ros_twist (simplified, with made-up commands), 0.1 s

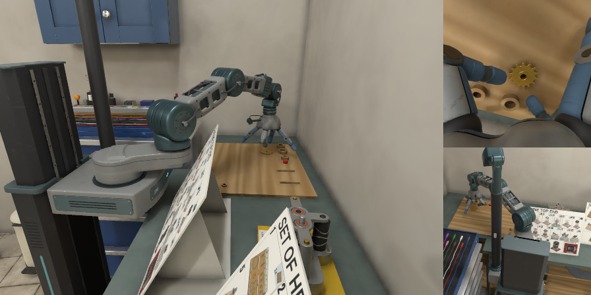R 535 482 846, 0 0 -100, 34 94 0, 48, tips 0 -33 129, 123 0 139, 0 34 131, -123 0 139. Base. Camera 447 -700 1292, -10 93 -36, 99 11 0

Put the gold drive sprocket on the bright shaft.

twist: {linear: {x: -0.008, y: 0.022, z: -0.021}, angular: {x: 0.00, y: 0.01, z: -0.11}}
gripper: {position: 0.042}
thumb: {thumb_x: 0.000, thumb_y: 0.011, thumb_z: -0.009}
index: {index_x: -0.028, index_y: 0.000, index_z: 0.026}
middle: {middle_x: 0.000, middle_y: -0.019, middle_z: -0.013}
ring: {ring_x: 0.035, ring_y: 0.000, ring_z: 0.028}
cmd_vel: {linear: {x: 0.000, y: 0.000}, angular: {z: 0.00}}
